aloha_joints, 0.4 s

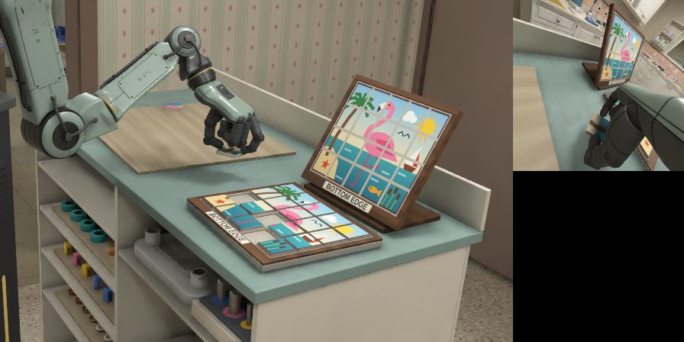R joints 24 5 115 -34 -101 55, 457 -279 58, 2 0 -100, -1 -100 0, 27, tips 23 24 130, 22 87 131, 8 54 75, -14 52 68. Torso joints 692. Base. Camera -1005 -925 611, 87 35 -35, 39 -92 7
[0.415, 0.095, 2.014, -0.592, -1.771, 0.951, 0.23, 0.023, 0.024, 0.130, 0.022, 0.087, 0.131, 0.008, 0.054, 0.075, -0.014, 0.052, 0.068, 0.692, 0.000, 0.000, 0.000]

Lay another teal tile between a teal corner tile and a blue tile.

[0.621, 0.083, 2.011, -0.670, -1.879, 1.110, 0.10, 0.023, 0.037, 0.126, 0.024, 0.075, 0.126, 0.008, 0.054, 0.075, -0.014, 0.052, 0.068, 0.692, 0.000, 0.000, 0.000]
